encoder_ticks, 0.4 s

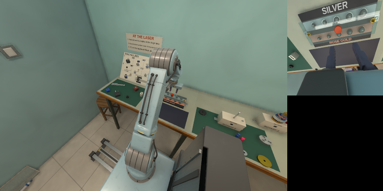R joints 81 33 -10 96 -7 51 -17, 82 -555 125, 0 -13 -99, -100 0 0, 40. Torso joints 505. Base. Camera -20 113 648, 36 -64 -68, -87 -49 0
2969,2424,1939,3136,1974,2633,1856,40,505,0,0,2048

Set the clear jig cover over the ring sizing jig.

2963,2390,1934,3163,1966,2643,1855,40,505,0,0,2048
